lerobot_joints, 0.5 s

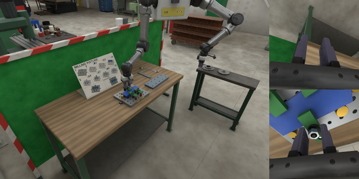R joints 6 2 38 77 -3 -83 124, 355 -460 972, 0 -1 -100, 31 -95 1, 28. L joints 55 54 -123 115 34 -52 -39, 249 279 1040, 0 0 -100, 79 -62 0, 28. Torso joints 728. Base. Camera 1518 -625 1739, -81 16 -57, 20 98 -1
{"right_j1.pos": 6.0, "right_j2.pos": 1.5, "right_j3.pos": 38.2, "right_j4.pos": 77.2, "right_j5.pos": -3.1, "right_j6.pos": -82.6, "right_j7.pos": 124.3, "right_grip.pos": 30, "left_j1.pos": 54.9, "left_j2.pos": 53.7, "left_j3.pos": -122.9, "left_j4.pos": 115.0, "left_j5.pos": 33.6, "left_j6.pos": -52.4, "left_j7.pos": -39.1, "left_grip.pos": 30, "t1.pos": 728.3, "forward.pos": 0.0, "left.pos": 0.0, "turn_left.pos": 0.0}

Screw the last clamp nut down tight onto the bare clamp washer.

{"right_j1.pos": -1.0, "right_j2.pos": 14.3, "right_j3.pos": 19.1, "right_j4.pos": 77.3, "right_j5.pos": 14.1, "right_j6.pos": -81.0, "right_j7.pos": 72.9, "right_grip.pos": 30, "left_j1.pos": 54.9, "left_j2.pos": 53.8, "left_j3.pos": -122.9, "left_j4.pos": 115.1, "left_j5.pos": 33.6, "left_j6.pos": -52.5, "left_j7.pos": -39.1, "left_grip.pos": 30, "t1.pos": 727.5, "forward.pos": 0.0, "left.pos": 0.0, "turn_left.pos": 0.0}
